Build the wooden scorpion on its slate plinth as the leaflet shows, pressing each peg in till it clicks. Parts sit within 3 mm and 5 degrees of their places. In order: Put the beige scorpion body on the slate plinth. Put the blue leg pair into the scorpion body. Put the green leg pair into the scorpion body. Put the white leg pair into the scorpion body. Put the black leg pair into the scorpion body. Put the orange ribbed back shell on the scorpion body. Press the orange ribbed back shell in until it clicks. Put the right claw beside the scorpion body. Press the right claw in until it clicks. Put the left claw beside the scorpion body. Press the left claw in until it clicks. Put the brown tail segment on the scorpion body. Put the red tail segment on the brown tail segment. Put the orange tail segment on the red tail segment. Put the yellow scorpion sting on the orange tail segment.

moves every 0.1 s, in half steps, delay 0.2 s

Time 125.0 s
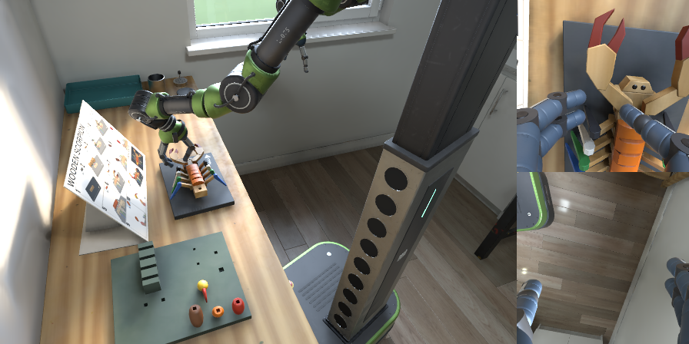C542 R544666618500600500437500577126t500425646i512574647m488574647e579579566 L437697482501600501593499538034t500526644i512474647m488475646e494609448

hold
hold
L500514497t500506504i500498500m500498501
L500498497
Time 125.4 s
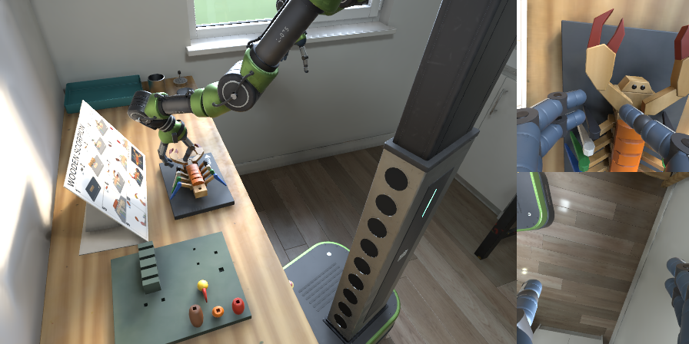C542 R544666618500600500437500577126t500425646i512574647m488574647e579579566 L437697482502600501593498537034t500526644i512474647m488474646e493608448

L502476493499504506500t500507503m500498500
L503456488499516508500
L486448475504540522500
L469454461507564535500t500498499
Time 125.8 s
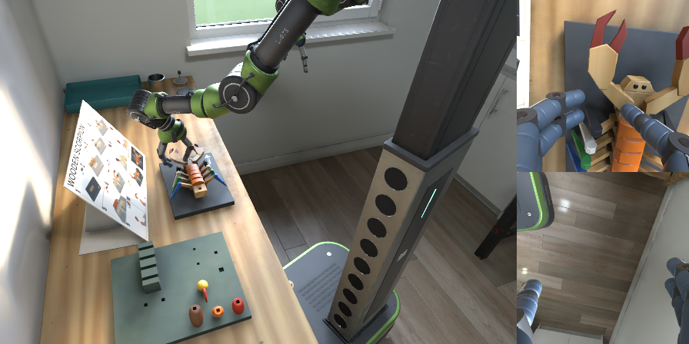C542 R543667618500600500437500577126t500425646i512574647m488574647e579579566 L436696482501600501593498537039t500529647i512473647m488473647e495610447

L464472447508584539500t500497498
L466486440506596536500
L479496435500602526500
L494502431495606517500
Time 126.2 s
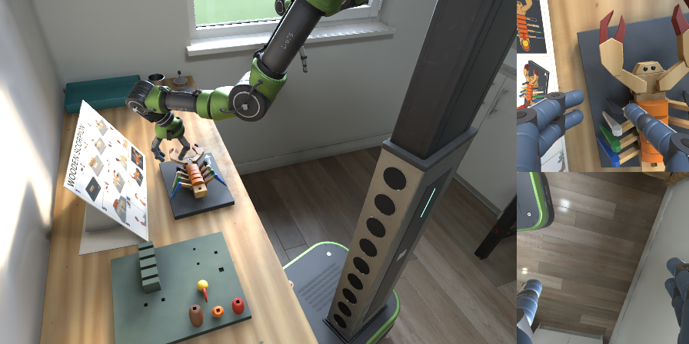C542 R543667618500600500437500577126t500425646i512574647m488574647e579580565 L432689477487599506599513508041t500531647i512472647m488472647e502613444

L513504426489606506500
L531504420486606495500
L549500413486604483500
L562500411487602474500
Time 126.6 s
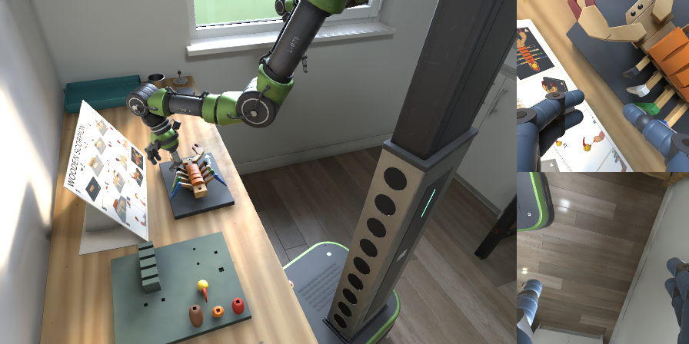C542 R543667618500600500437500577126t500425646i512574647m488574647e579580566 L429689467482597516585524453040t500529646i512472647m488472647e506616441

L562500411489600473500
L553504413492602473500
L536506419497606480500
L520510421499610486500
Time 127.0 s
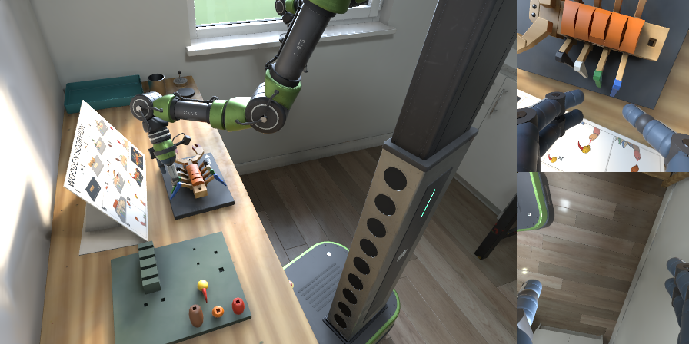C542 R543667618500600500437500577126t500425646i512574647m488574647e579580566 L438689452501599515547513412040t500530646i512472647m488472647e512618438

L509512424501612489500
L506512427500614490500
L503514429498614491500
L501514430498614491500
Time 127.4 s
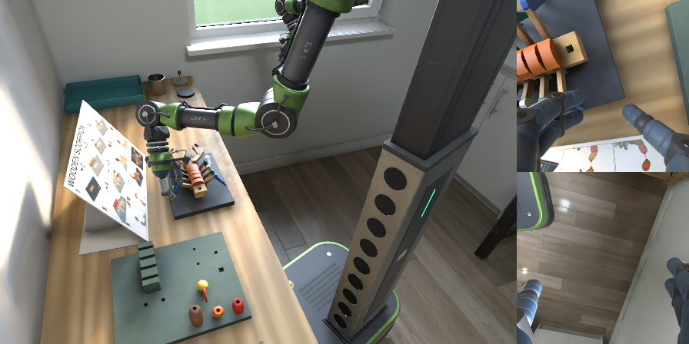C542 R543667618500600500437500577126t500425646i512574647m488574647e579580566 L442691440518598508489510401040t500530646i512472647m488472647e518619436

L499516434497610492500
L497514441497602492500
L499516453496586495500
L497514464496566498500
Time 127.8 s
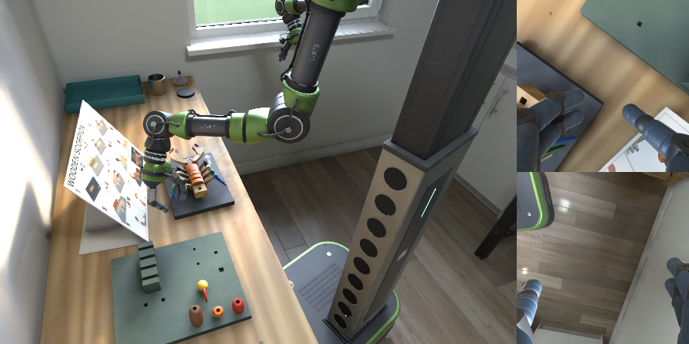C542 R543667618500600500437500577126t500425646i512574647m488574647e579580566 L442693428525597494433512427040t500530646i512472647m488472647e525621433

L498510478497540500500
hold
hold
hold
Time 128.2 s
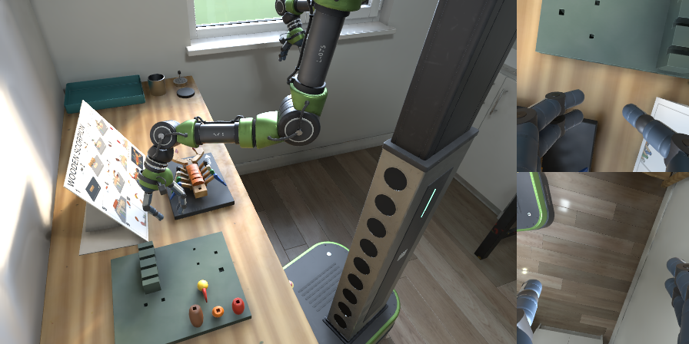C542 R543667618500600500437500577126t500425646i512574647m488574647e579580566 L442696421522596482410513460040t500530646i512472647m488472647e529621432

hold
hold
B494502500
B484505500
B472509500
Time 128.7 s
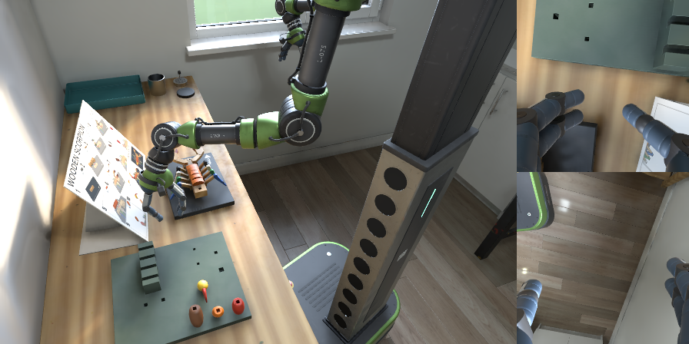C542 R543667618500600500437500577126t500425646i512574647m488574647e579580566 L442696421522596481408513462040t500530646i512472647m488472647e530621432

B461512500
B451515501
B445518501
B440519500
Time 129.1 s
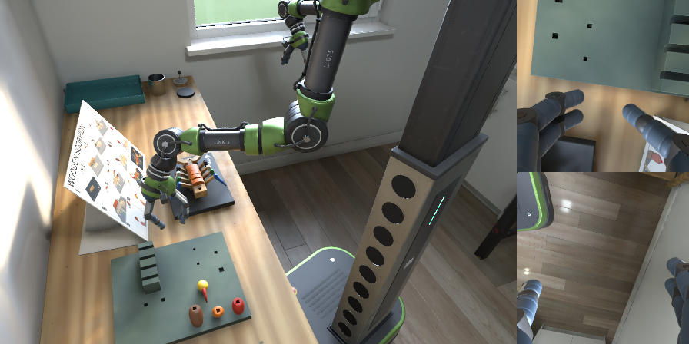C542 R546668612500600499437501577126t500425646i512574647m488574647e584581555 L445696414522596480408513462040t500530646i512472647m488472647e535621422

B438520500
B438519501
B441519501
B445517500
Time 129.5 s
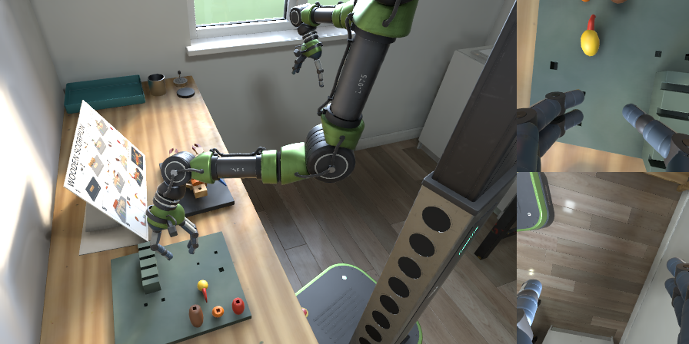C542 R557666583500600500437500577126t500425646i512574647m488574647e593580530 L456696385522596481409513462040t500530646i512472647m488472647e544621397

B452515500
B460512500
B470510500
B482506500
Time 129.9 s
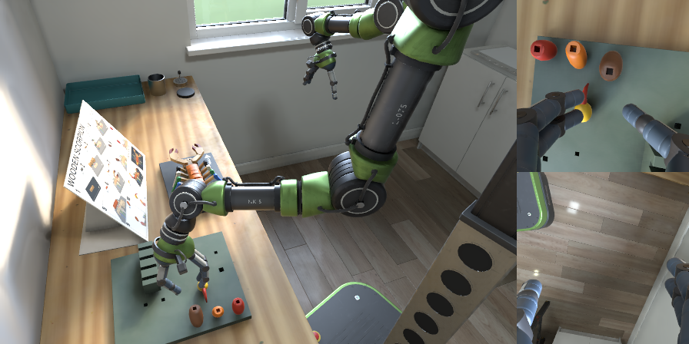C542 R566666559500600500436500577126t500425646i512574647m488574647e602579507 L465696361522596481409513462040t500530646i512472647m488472647e553621374

B493502500
hold
hold
L503498500
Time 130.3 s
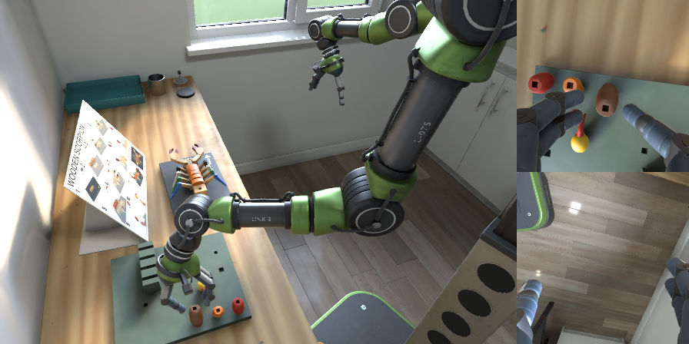C542 R570666550500600501436500577126t500425646i512574647m488574647e605579499 L469696352522596481409513462040t500530646i512472647m488472647e557621365

hold
hold
hold
hold
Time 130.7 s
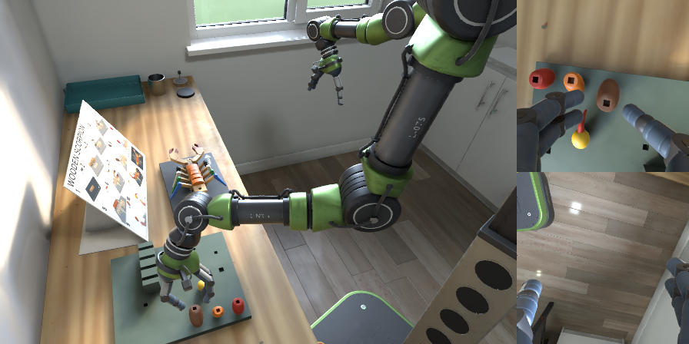C542 R569667552500600500436500577126t500425646i512574647m488574647e605580499 L469696354522596481409513462040t500530646i512472647m488472647e557621365

hold
hold
hold
hold
